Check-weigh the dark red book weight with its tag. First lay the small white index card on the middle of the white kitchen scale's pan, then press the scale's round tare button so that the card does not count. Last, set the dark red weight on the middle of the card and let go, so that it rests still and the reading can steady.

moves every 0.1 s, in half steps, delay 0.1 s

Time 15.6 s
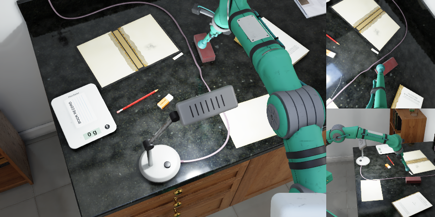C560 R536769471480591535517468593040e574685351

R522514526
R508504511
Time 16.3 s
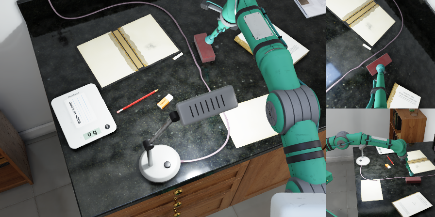C560 R542773478480591535518468593040e576694357

hold
R499496496
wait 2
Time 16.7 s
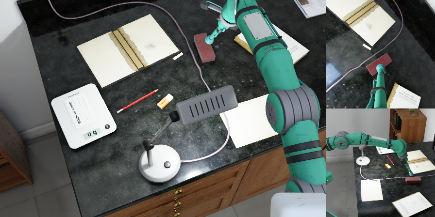C560 R542773478480591535518468593040e576694357

hold
R498514502500500500460
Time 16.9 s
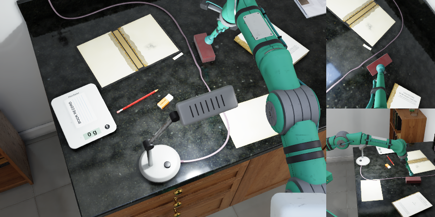C560 R542773478480591535518468593040e576694357

R494532509
R492540512
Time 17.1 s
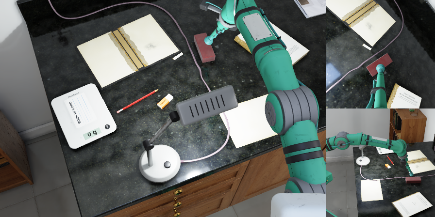C560 R541777479480592535518468593040e575697358

R492534512
R494526511
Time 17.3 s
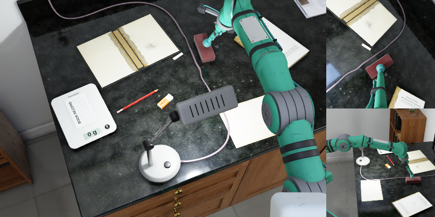C560 R540781481480591535518468593000e574701360

R496522509
R495516507
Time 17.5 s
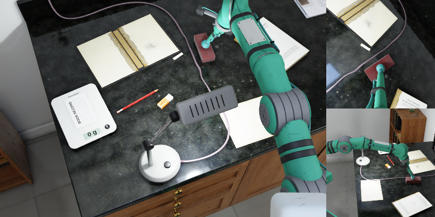C560 R539784482480592535518468593000e574704361

R495512507
R495510507
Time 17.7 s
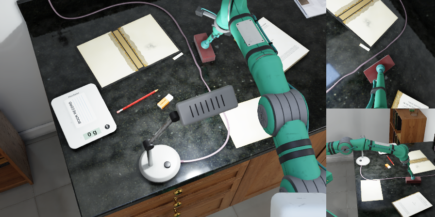C560 R539786483480591535518468593000e573707362

R497510507
R498508502
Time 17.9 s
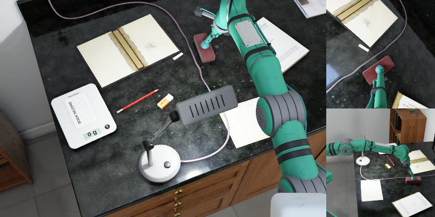C560 R538786484480591535518468593000e573709363

hold
hold
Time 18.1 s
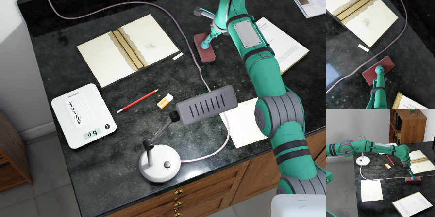C560 R538787484481592535518469593000e573710363

R500502502
R500492502
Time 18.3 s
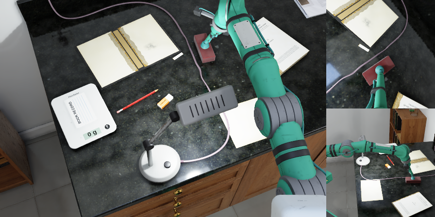C560 R538787484481592534518470594000e573712364

R498478502
R496454499
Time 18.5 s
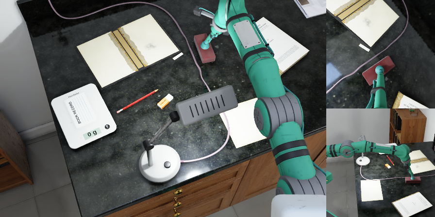C560 R538786483481592533518470594000e573711364

R493432495
R494424493
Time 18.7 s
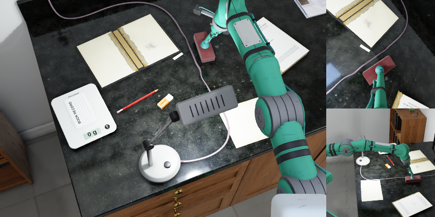C560 R537781482480592535518469593000e573706362

R498434490
R501462496
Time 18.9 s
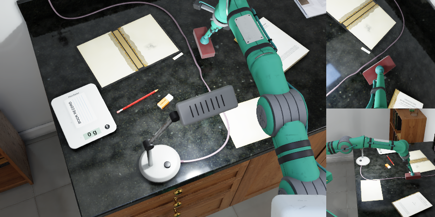C560 R537775481480592535518469593000e573703361

hold
hold
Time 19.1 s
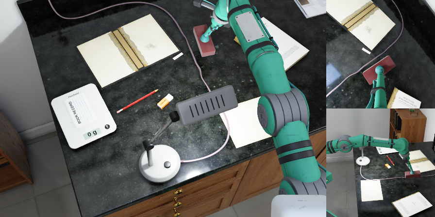C560 R537774481480592535518468593000e573702361

hold
R500488500
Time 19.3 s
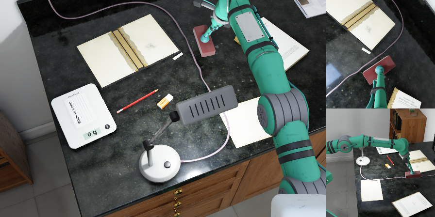C560 R537774481480592535518468593000e573702361

hold
R500490502
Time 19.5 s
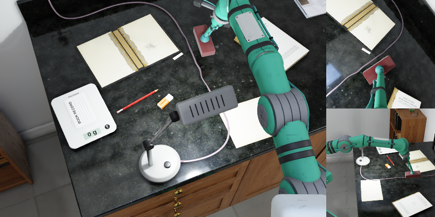C560 R537774481480592535518468593000e573702361

R501490504502500502500
hold
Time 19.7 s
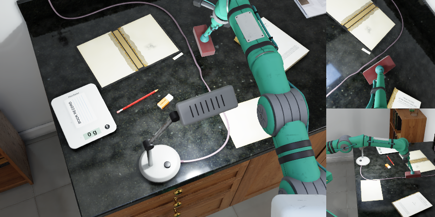C560 R537774482480592535518468593000e573703361

hold
hold
R486484491
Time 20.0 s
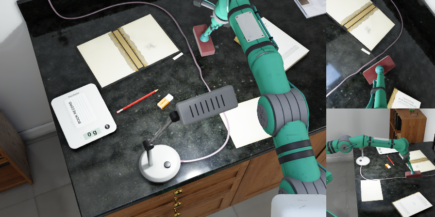C560 R537773482480591535518468593000e573703361

R467474478502498502500
R446464464
